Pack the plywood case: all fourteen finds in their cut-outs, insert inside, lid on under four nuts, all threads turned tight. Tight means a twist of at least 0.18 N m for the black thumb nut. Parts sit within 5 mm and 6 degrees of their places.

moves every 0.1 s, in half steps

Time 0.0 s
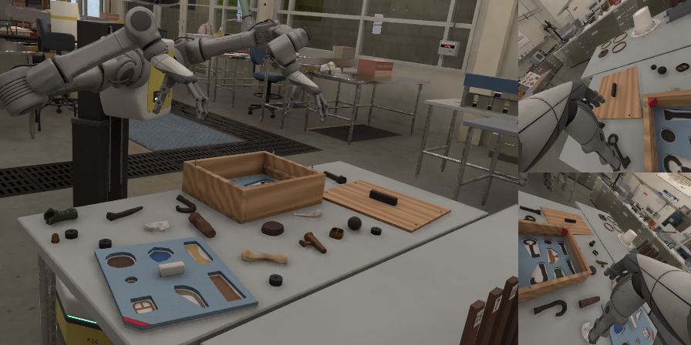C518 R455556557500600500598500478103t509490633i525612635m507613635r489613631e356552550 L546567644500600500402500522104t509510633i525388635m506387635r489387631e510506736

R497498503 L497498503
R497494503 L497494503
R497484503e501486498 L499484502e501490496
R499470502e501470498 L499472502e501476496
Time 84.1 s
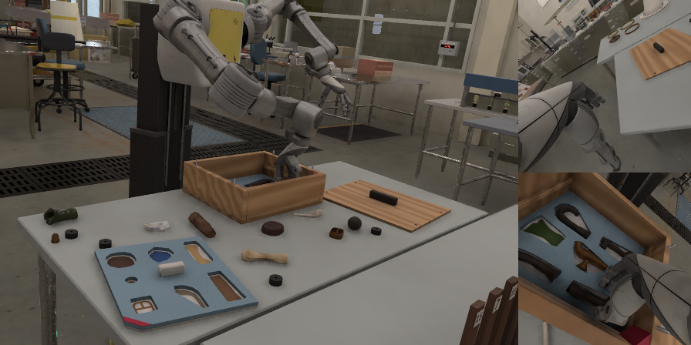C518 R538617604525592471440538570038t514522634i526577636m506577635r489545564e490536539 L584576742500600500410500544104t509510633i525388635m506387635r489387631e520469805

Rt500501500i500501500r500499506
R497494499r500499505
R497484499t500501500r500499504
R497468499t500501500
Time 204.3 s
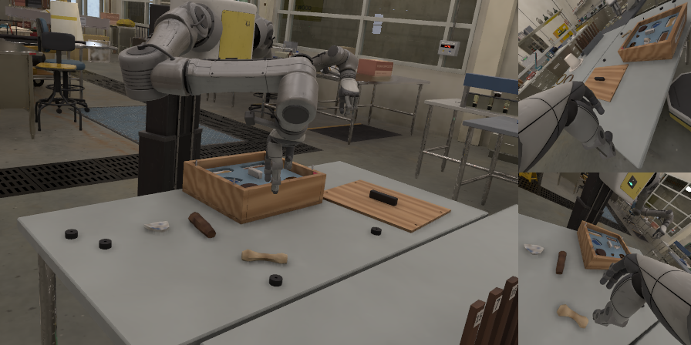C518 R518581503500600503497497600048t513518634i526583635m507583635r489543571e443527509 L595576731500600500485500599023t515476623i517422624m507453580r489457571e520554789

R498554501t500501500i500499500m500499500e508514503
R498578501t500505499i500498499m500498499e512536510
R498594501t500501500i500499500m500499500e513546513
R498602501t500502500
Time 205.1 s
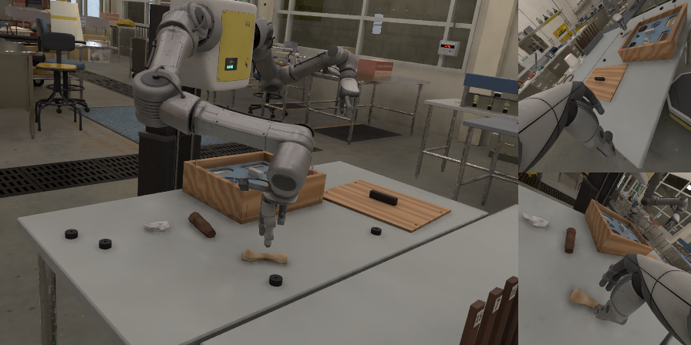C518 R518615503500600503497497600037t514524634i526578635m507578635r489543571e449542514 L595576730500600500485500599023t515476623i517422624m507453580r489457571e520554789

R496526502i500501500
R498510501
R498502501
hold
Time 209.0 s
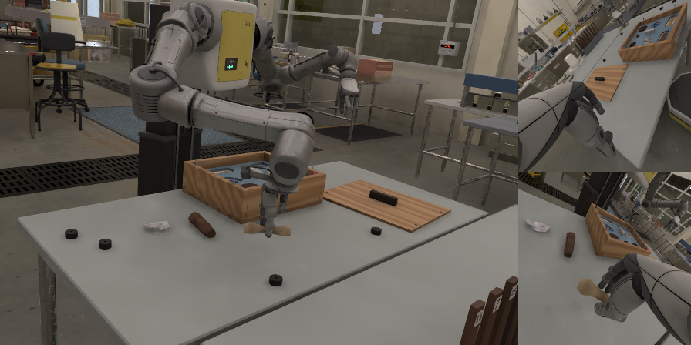C518 R518605503500600502495498600027t515529634i525572635m507572635r489547560e447539513 L595576730500600500485500599023t515476623i517422624m507453580r489457571e520554789

R498406501t501519495
R498422501t501519495
R498442501t501519495
R500462500t501519495
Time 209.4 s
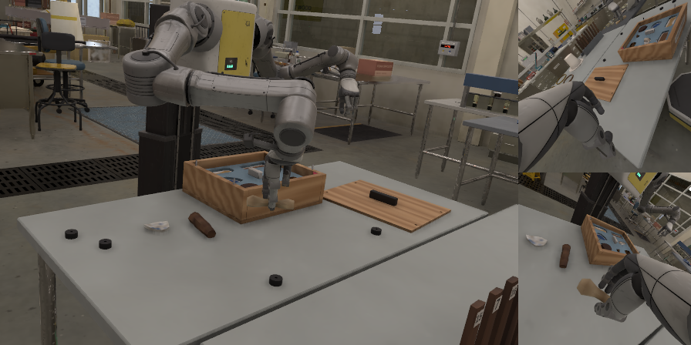C518 R518590503500600502495498600027t515529634i525572635m507572635r489547560e444530510 L595576731500600500485500599023t515476623i517422624m507453580r489457571e520554789

R500480500t501519495
R498490501t501519495
Rt501519495
Rt500519495
Rt500519495
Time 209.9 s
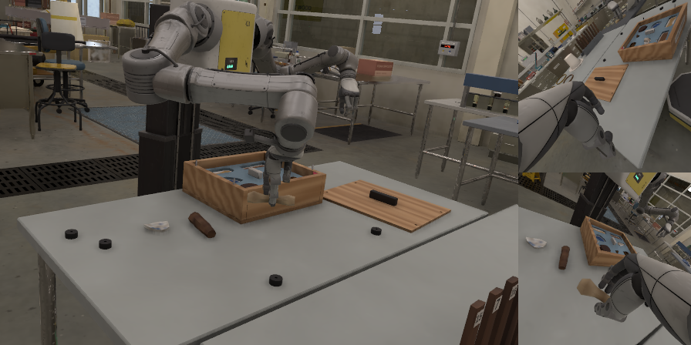C518 R518588503500600503495497600027t515529634i525572635m507572635r489547560e444529509 L595576730500600500485500599023t515476623i517422624m507453580r489457571e520554789

Rt500519495 B499502499
Rt500519495 B497508496
Rt500519495 B493516492
Rt500519495 B490525487
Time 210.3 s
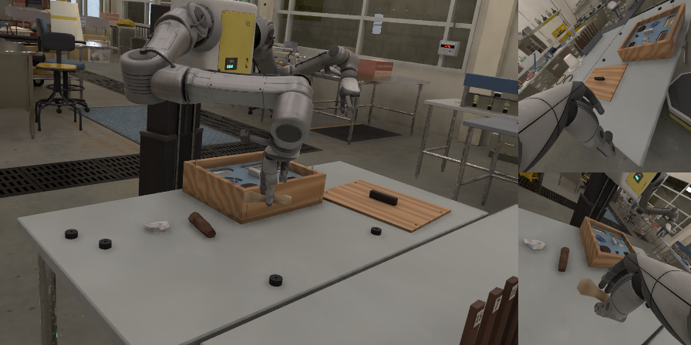C518 R515589506500600503497497600027t515529634i525572635m507572635r489547560e443529513 L596576732500600500486500599023t515476623i517422624m507453580r489457571e521554792

Rt500519495 B487533482
Rt500519495m500491497 B484541478
Rt500519495 B480548475
Rt500519495 B478554473
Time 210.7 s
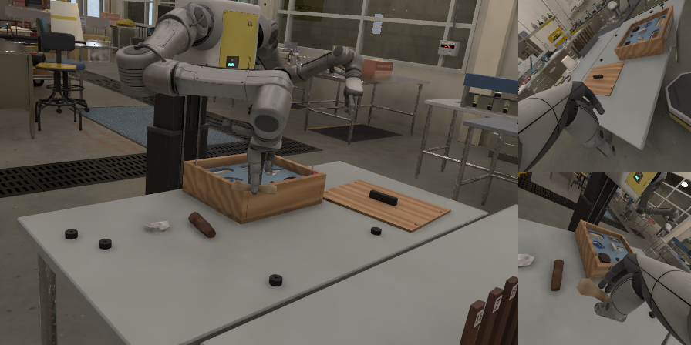C518 R507589522500600503503497600027t515529634i525572635m507572635r489547560e435529532 L602576743500600500493500600023t515476623i517422624m507453580r489457571e530554805

Rt500519495m499491497 B477559469
Rt500519495 B476563467
Rt500519495 B475566466
Rt500519495 B475567466
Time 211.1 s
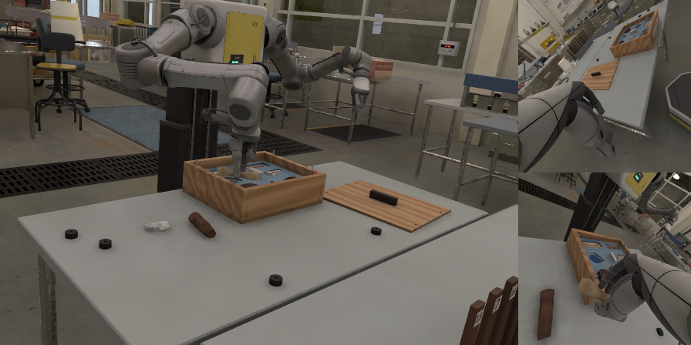C518 R496588547500600503513497599027t515529634i525573635m507572636r489547560e426529562 L613576757500600500502500600023t515476623i517422624m507453580r489457571e547554826

Rt500519495 B475566466
Rt500519495 B475565466
Rt500519495 B475564466
Rt500519495 B476560468
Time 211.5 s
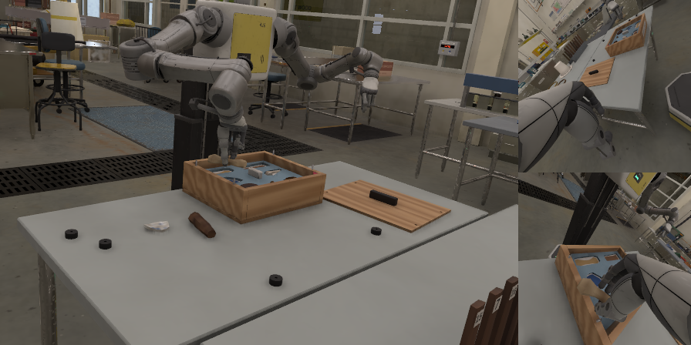C518 R487588573501600503523497597027t515529634i525573635m507572636r489547560e419529595 L625576770500600500512500599023t515476623i517422624m507453580r489457571e566554845

Rt500519495 B478555472
Rt500519495 B480550474
Rt499519495 B483543478
Rt499519495 B486535481
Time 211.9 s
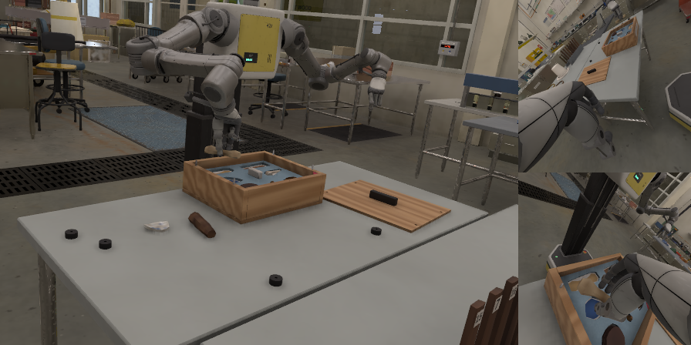C518 R483588593501600502530498595027t515529634i525573635m507572636r489547560e417529621 L634576780500600500519500598023t515476623i517422624m507453580r489457571e582554859

Rt499519495 B489527486
Rt499519495 B493519490
Rt499519495 B496511494
Rt499519495
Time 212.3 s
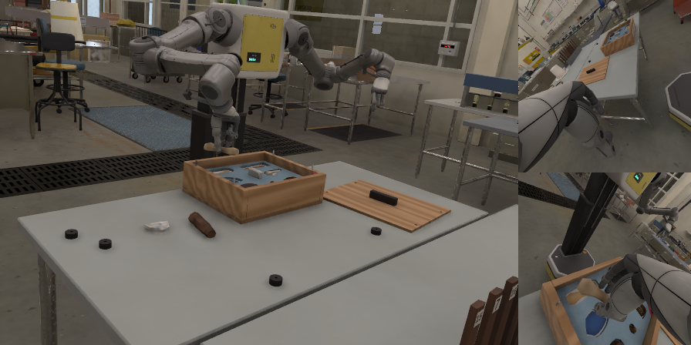C518 R482588599501600502532498595027t515529634i525573635m507572636r489547560e416529632 L638576782500600500522500598023t515476623i517422624m507453580r489457571e589554864

Rt499519495
Rt499519495
Rt499519495
Rt499519495
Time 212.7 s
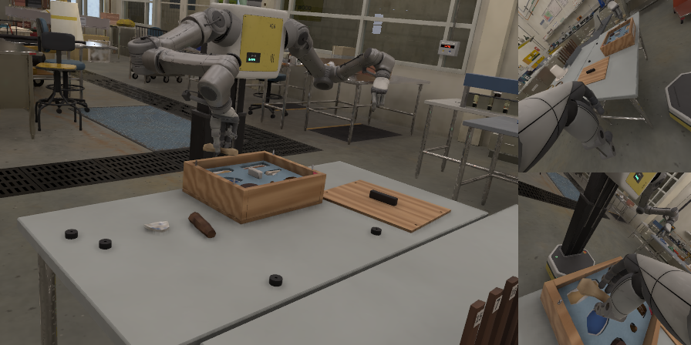C518 R481589599501600503532497595027t515529634i525573635m507572636r489547560e416529632 L637576782500600500522500598023t515476623i517422624m507453580r489457571e589554865

Rt499519495
Rt499519495
Rt499519495
Rt499519495
Rt499519495
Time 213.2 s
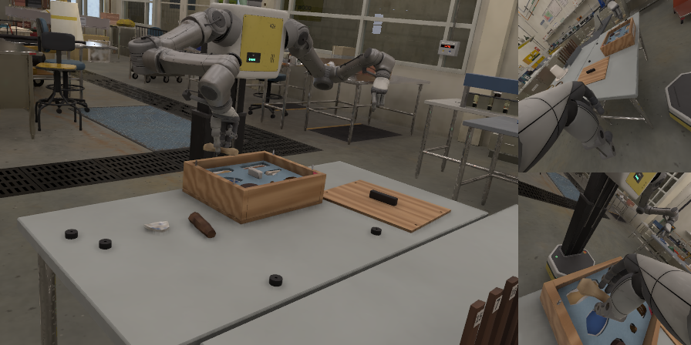C518 R481588599501600503532497595027t515529634i525573635m507572636r489547560e416529632 L637576782500600500522500598023t515476623i517422624m507453580r489457571e589554865

Rt499518495
R499498504500504500500t499518495
R499498504500512500500t498519495
R497496506497522500500t498519495
R498496509497532500500t498518495
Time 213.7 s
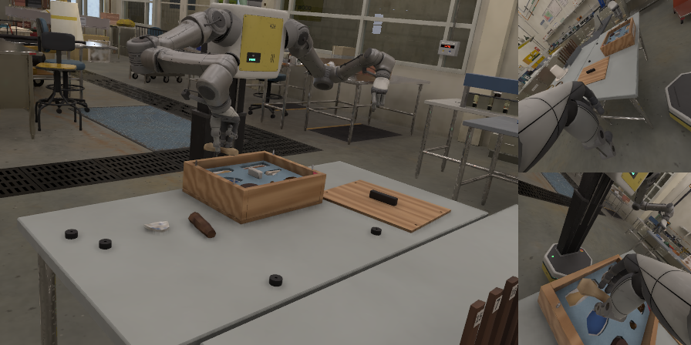C518 R482588599501600502538497593027t515529634i525573635m507572636r489547560e413529633 L637576782500600500522500598023t515476623i517422624m507453580r489457571e589554865

R498498511497544500500t498518495
R498498511499554501500t498519495
R498498514497564503500t498519495
R497498516496570502500t498518495
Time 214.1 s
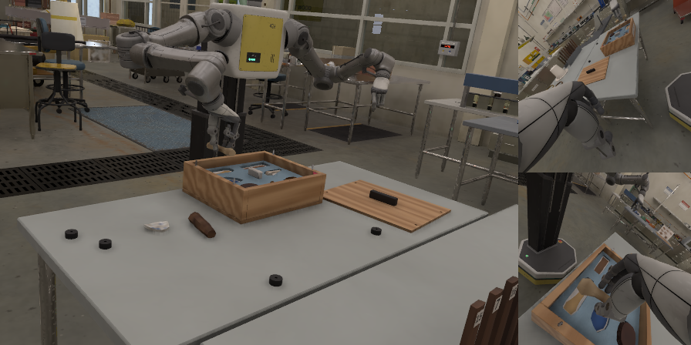C518 R481588601499600500571500570027t515529634i525573635m507572636r489547560e403526638 L637576782500600500522500598023t515476623i517422624m507453580r489457571e589554865

R498498517496572502500t498518495
R498498517497572503500t498518495
R499498516497572503500t498518495e453452528
R498500514497570503500t498518495e463448523
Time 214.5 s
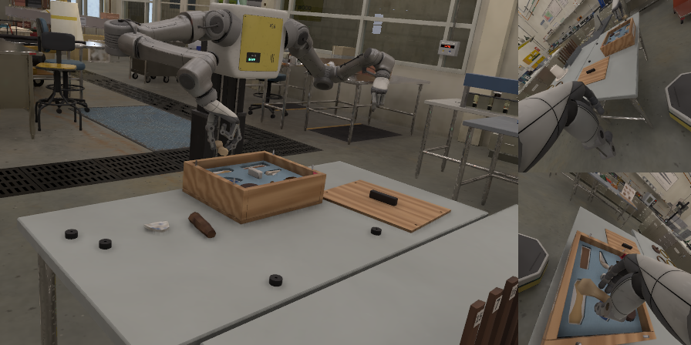C518 R481588604496600499597504525027t515529634i525573635m507572636r489547560e391517645 L637576782500600500522500598023t515476623i517422624m507453580r489457571e589554865

R499498513499558501500t498518495
R499496510500544500500t498518495
R499498510499536501500t498518495
R499500510499536501500t498518495
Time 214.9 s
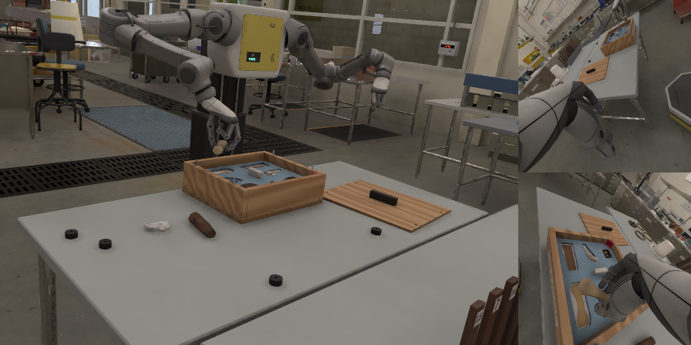C518 R481588606494600501599506490027t515529634i525573635m507572636r489547560e386511648 L637576782500600500522500598023t515476623i517422624m507453580r489457571e589554864

R498500509499536501500t498518495
R499500507499536501500t498518495
R500502508500534500500t497518495
R499506510500536500500t497518495
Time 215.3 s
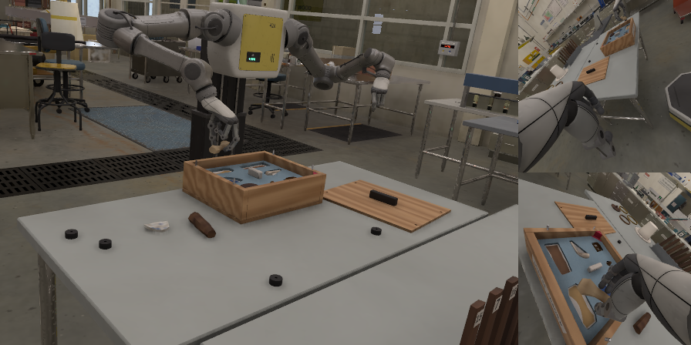C518 R481589608493600502593507465027t515529634i525573635m507572636r489547560e384513651 L637576782500600500522500598023t515476623i517422624m507453580r489457571e589554864

R498520509500546503500t497518495
R499536510502554504500t497518495
R499550510501548501500t497518495
R499556510501540501500t497518495
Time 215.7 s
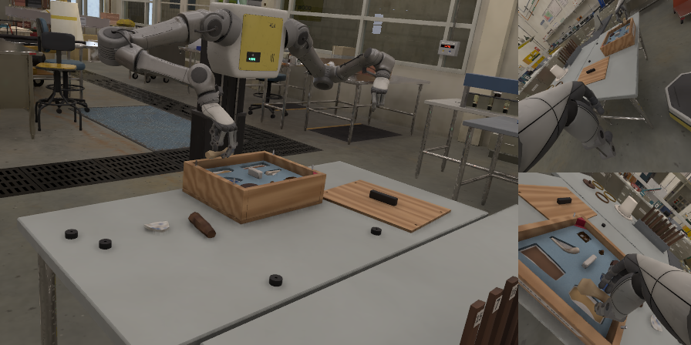C518 R481596610493600506576509435027t515529634i525573635m507572636r489547560e384529656 L637576782500600500522500598023t515476623i517422624m507453580r489457571e589554864

R499546507500528503500t497518495
R499528504499516501500t497518495
R499512504t497518495
R497504503500502500500t497518495
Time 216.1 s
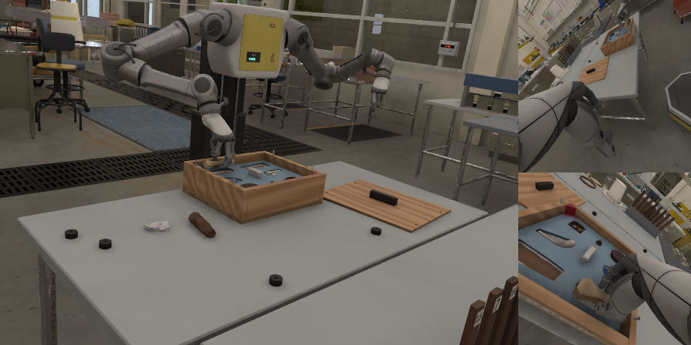C518 R481603610494600507566509425027t515529634i525573635m507572636r489547560e385539659 L637576782500600500522500598023t515476623i517422624m507453580r489457571e589554864

R499498501t497518495
Rt497518495
Rt497518495
Rt497518495
R499502501t497518495
